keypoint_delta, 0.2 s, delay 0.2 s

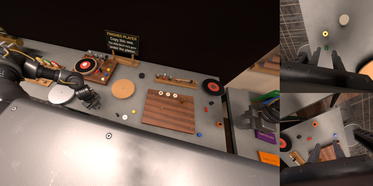R 490 501 115, 0 100 0, -41 0 -91, 39. L -321 710 288, -1 100 0, 57 0 82, 35. Base. Camera 753, 0 87 49, 100 0 0

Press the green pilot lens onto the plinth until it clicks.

R500500501499500500499500500 L500508501502501503497501496 B500500500
